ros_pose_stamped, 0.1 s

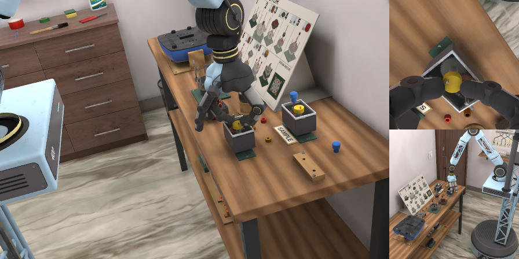R 581 129 86, 2 -2 -100, -73 68 -3, 17, tips 0 -23 158, 30 96 176, 0 17 160, -30 94 176. Camera 345 -730 615, 12 85 -51, 96 -24 -16
pose: {position: {x: 0.5806, y: 0.1286, z: 0.0859}, orientation: {x: -0.398, y: 0.917, z: -0.011, w: 0.006}}
gripper: {position: 0.0171}
thumb: {thumb_x: 0.0000, thumb_y: -0.0232, thumb_z: 0.1582}
index: {index_x: 0.0303, index_y: 0.0956, index_z: 0.1763}
middle: {middle_x: 0.0000, middle_y: 0.0173, middle_z: 0.1603}
ring: {ring_x: -0.0303, ring_y: 0.0940, ring_z: 0.1760}

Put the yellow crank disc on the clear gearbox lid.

pose: {position: {x: 0.5807, y: 0.1287, z: 0.0838}, orientation: {x: -0.398, y: 0.917, z: -0.011, w: 0.007}}
gripper: {position: 0.0026}
thumb: {thumb_x: 0.0000, thumb_y: -0.0186, thumb_z: 0.1561}
index: {index_x: 0.0303, index_y: 0.0955, index_z: 0.1764}
middle: {middle_x: 0.0000, middle_y: 0.0113, middle_z: 0.1576}
ring: {ring_x: -0.0303, ring_y: 0.0941, ring_z: 0.1759}
